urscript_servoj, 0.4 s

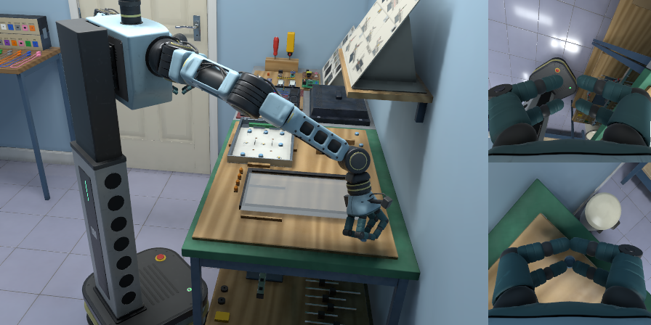R joints 73 85 -114 49 -86 45 -28, 294 -799 48, 0 -40 -91, -100 0 0, 0, tips 19 -6 108, 19 7 108, -19 11 109, -19 -11 109. L joints 81 77 -98 125 -102 78 19, 373 288 113, 0 0 -100, 86 -51 0, 15, tips 19 16 109, 19 -15 109, -19 -15 109, -19 16 109. Torso joints 734. Base. Camera -547 -1335 777, 54 69 -47, 79 -61 2
servoj([1.2678, 1.4749, -1.9890, 0.8475, -1.4958, 0.7836, -0.4947]) # right
rq_move(255) # right
set_thumb([0.019, -0.006, 0.108]) # right
set_index([0.019, 0.007, 0.108]) # right
set_middle([-0.019, 0.011, 0.109]) # right
set_ring([-0.019, -0.011, 0.109]) # right
servoj([1.4098, 1.3425, -1.7030, 2.1853, -1.7724, 1.3565, 0.3274]) # left
rq_move(222) # left
set_thumb([0.019, 0.016, 0.109]) # left
set_index([0.019, -0.015, 0.109]) # left
set_middle([-0.019, -0.015, 0.109]) # left
set_ring([-0.019, 0.016, 0.109]) # left
set_torso([0.734])
set_base([0.000, 0.000, 0.0000])

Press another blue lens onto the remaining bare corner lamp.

servoj([1.3781, 1.6476, -1.8704, 1.4336, -1.9578, 1.0574, 0.0500]) # right
set_thumb([0.019, -0.007, 0.108]) # right
set_index([0.019, 0.006, 0.107]) # right
set_middle([-0.019, 0.008, 0.108]) # right
set_ring([-0.019, -0.008, 0.107]) # right
servoj([1.4097, 1.3405, -1.7030, 2.1828, -1.7718, 1.3564, 0.3268]) # left
rq_move(221) # left
set_middle([-0.019, -0.016, 0.109]) # left
